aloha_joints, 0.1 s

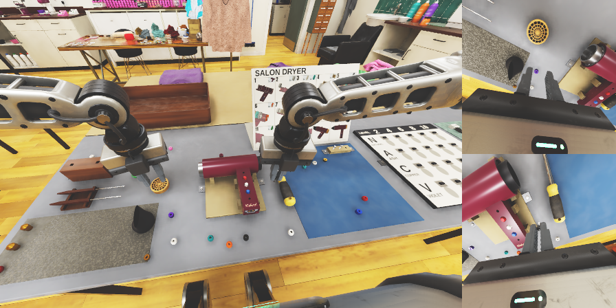R joints 107 48 -113 127 -87 75 86, 343 -166 109, 0 0 -100, -18 -98 0, 8. L joints 110 44 -114 121 -83 74 88, 367 154 122, 0 0 -100, 25 -97 0, 27. Torso joints 385. Base. Head -8 47. Camera 119 -11 455, 68 -9 -73, -13 -99 0
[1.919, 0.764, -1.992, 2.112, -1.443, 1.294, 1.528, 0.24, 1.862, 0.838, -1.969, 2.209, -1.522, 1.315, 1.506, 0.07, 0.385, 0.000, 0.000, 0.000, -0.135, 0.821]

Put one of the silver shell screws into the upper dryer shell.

[1.920, 0.764, -1.991, 2.112, -1.441, 1.295, 1.528, 0.24, 1.852, 0.658, -1.929, 2.236, -1.508, 1.293, 1.578, 0.00, 0.384, 0.000, 0.000, 0.000, -0.136, 0.821]
